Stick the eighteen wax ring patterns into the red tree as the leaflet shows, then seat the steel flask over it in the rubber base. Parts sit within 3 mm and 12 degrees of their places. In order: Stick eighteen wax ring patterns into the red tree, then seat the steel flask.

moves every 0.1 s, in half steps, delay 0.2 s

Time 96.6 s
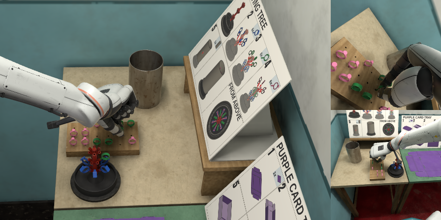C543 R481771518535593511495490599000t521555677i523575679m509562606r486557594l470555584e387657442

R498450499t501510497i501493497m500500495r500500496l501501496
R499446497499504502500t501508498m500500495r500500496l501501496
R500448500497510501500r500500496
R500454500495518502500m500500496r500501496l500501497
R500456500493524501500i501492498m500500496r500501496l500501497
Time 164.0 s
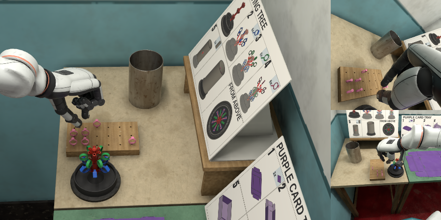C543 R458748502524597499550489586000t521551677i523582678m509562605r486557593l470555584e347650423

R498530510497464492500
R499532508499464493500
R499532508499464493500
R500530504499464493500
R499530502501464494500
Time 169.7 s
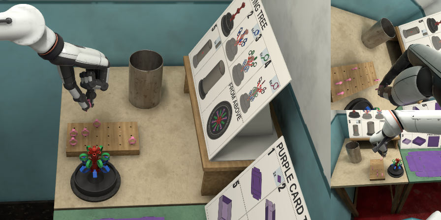C543 R462737506518595474572505569000t522559676i524574678m509564589r486560580l469559573e357650428

R500498500483516473500
R500500500483516473500
R501502498481518474500
R503504499476520475500
R504506500475520476500
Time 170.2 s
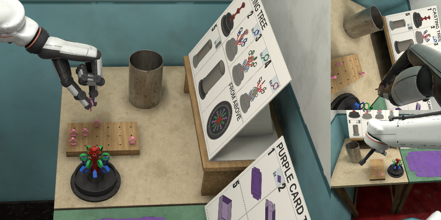C543 R464736505534584457583495555000t522559676i524574678m509564589r486560580l469559573e358650431

R503508499474522480500
R503510497473524482500
R505512493471526486500
R506514492472526490500
R507518490471528492500
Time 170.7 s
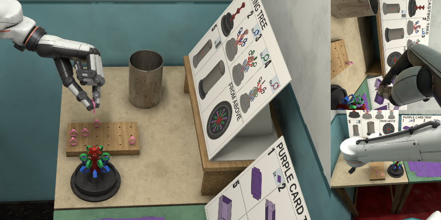C543 R465736504537565433591488539000t522559676i524574678m509564589r486560580l469559573e366652446

R508520486472530495500
R508522482475530498500
R508526477478524500500
R505528472483516499500
R503530468491508501500
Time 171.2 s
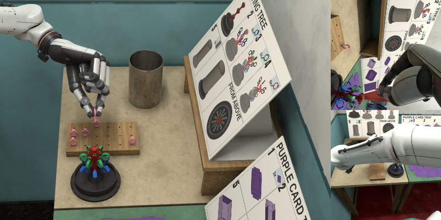C543 R467739500520545413598489516000t522559676i524574678m509564589r486560580l469559573e376661466

R502532466
R502524470
R502514481500500500500
R499506491
Rt502504499i500497499m500500501
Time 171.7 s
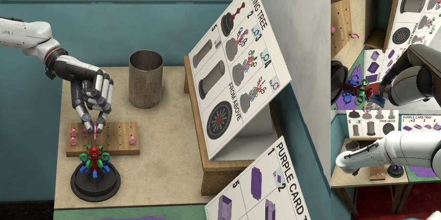C543 R468747493515540410599489511000t522560676i524574678m509564589r486560580l469559573e380664470

Rt502502499i500498499m500499503r500500502l501499502
Rm500499505r500499504l501499503
Rm500499505r500499504l501499504
R497500492t501503499r500499503
R496502490
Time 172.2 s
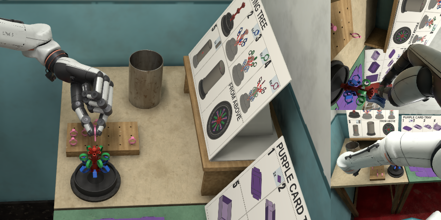C543 R468747492515540410599489511000t522559676i524574678m509563593r486560583l469558575e380664470

R496504490
R499504491
R499504491
R500504489
R500506489
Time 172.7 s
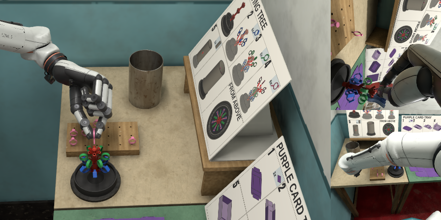C543 R467749491515540410599489511000t522559676i524575678m509563595r486559585l469558577e380664469

R499506491t500503499m500499501r500500501l501499501
R499504491
R501502492
hold
R499500497
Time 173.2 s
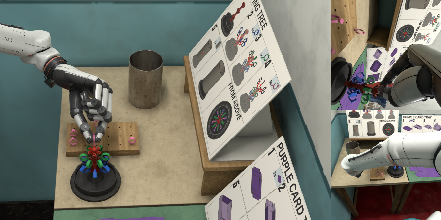C543 R467750489515540410599489511000t522559676i524574678m509562596r486559586l470557578e380664469

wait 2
Rt500502500i500498500
Rt500501500i500499500
Rt500499500i500501500
hold
Rt500498500i500502500
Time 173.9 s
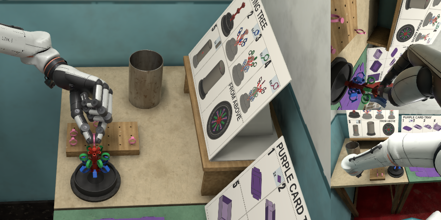C543 R467751489515540410599489511000t522558676i524575678m509562596r486559586l470557578e380664469

Rt500497500i499503500
Rt500495500i499505500m500500501r500500501l500500501
Rt500495500i499505500m500500503r500500503l500499502
Rm500498505l501498504
Rt500498500i500503500m500499505r500500503
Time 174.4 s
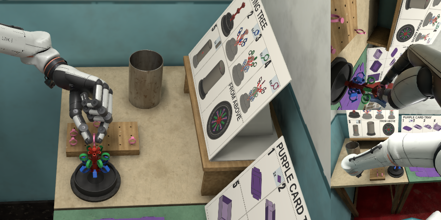C543 R467751489515540410599489511000t522554676i523579678m509562597r486559587l470557579e380664469

Rm500500503r499500503l500500503
Rm500501503r499500503
Rm500501503r500499502l500500502
Rr500499502l501500501
hold
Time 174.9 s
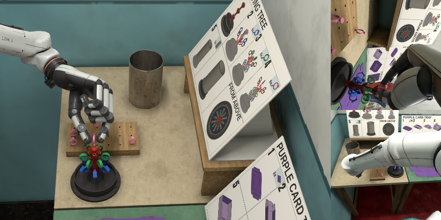C543 R467751489515540410599489511000t522551676i523582678m509561604r485559592l469555583e380664469

Rr500499501
hold
R500498496
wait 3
R499498506
R497496516
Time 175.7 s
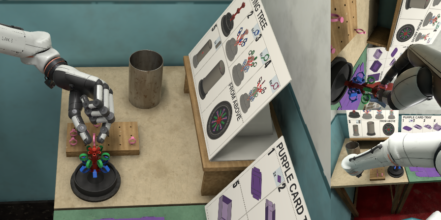C543 R467750488515540410599489511000t522551676i523582678m509562605r486557594l470555584e380664469

R495488526
R496478531
R494476530506494501500
R492478523513486501500
R491478516517480501500
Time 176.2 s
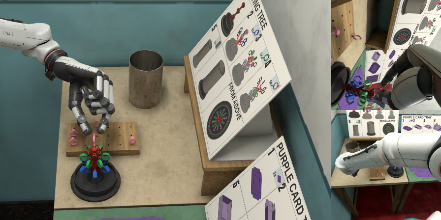C543 R467748495515541410599489512000t522551676i523582678m509562605r486557594l470555584e380665471

R489480511521476502500
R488480508524472506500
R489482506527472509500
R490484502526472511500
R491484501525472513500
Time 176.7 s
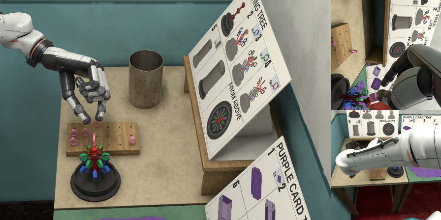C543 R465743500532556424594489531000t522551676i523582678m509562605r486557593l470555584e372657459

R490486498523472517500
R491488496521472518500
R492492494520472519500
R492494494519472521500
R491496496517470520500
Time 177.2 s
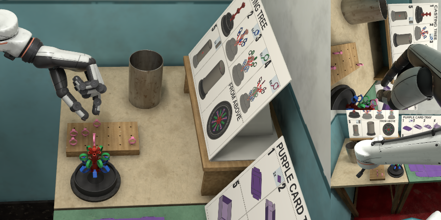C543 R463741502540574446584493553000t522551676i523582678m509562605r486557594l470555584e362651438

R491498496516470520500
R491498496513470521500
R491502496511470520500
R493506497511472515500
R490508498510472513500
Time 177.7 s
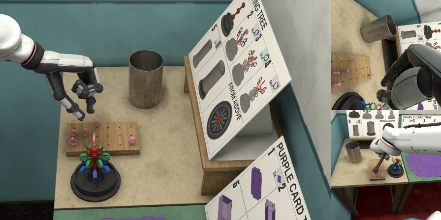C543 R460742503537587467567500575000t522551676i523582678m509562605r486557594l470555584e353650425

R487512499506472511500
R487514499503472508500
R487518501504474506500
R487520501505474504500
R487522501504474502500
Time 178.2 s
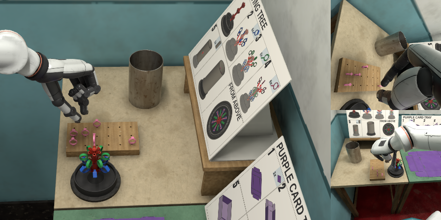C543 R457746504535592481544501590000t522551676i523582678m509562605r486557594l470555584e349650422

R487522501504474500500
R486524498504476500500
R486524498504476500500
R487526499505478498500
R487528499506478496500
